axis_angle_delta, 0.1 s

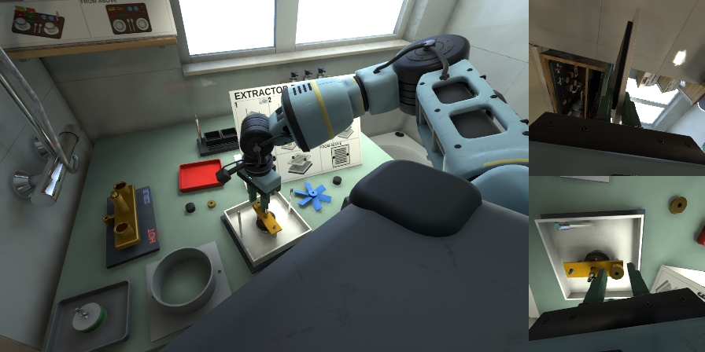R 425 -300 69, 0 0 -100, 100 4 0, 36. L 211 388 23, 87 -50 0, 0 1 100, 16. Base. Head -39 43. Camera 93 -52 556, 57 -46 -69, -63 -78 0

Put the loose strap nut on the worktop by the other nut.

right position: 0.0 0.0 0.0; rotation: -0.03 0.07 1.00 0.1; gripper: 0.0
left position: 0.0 0.0 0.0; rotation: -0.36 -0.93 0.02 0.3; gripper: 0.0
base: 0.0 0.0 0.0
